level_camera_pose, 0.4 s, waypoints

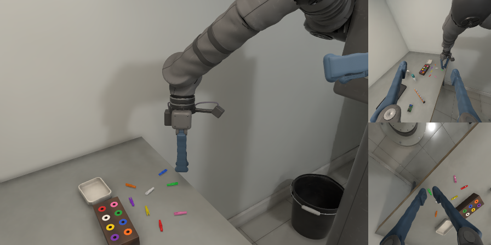R -7 498 650, -1 98 -19, -3 -19 -98, 17. L 224 146 409, -83 36 44, 55 33 77, 124. Camera 566, 0 49 87, 100 0 0
R498625412499598481497481402017 L556537352417536544555533577124

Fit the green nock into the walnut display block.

R495635412500600500525500403017
